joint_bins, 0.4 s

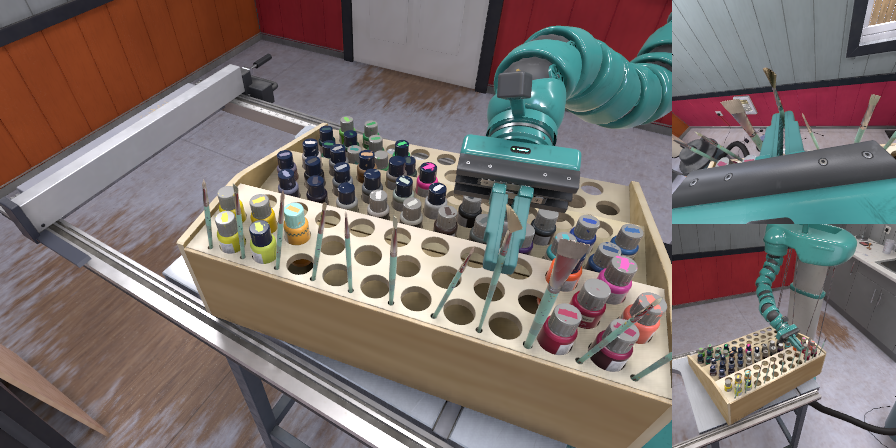R joints 2 20 -24 15 21 -23 -40, 702 343 277, 29 91 -29, 95 -30 0, 5. Torso joints 713. Camera 827 628 609, 6 -71 -70, -100 -3 -6

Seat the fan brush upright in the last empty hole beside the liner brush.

128 127 128 128 129 129 125 0 128
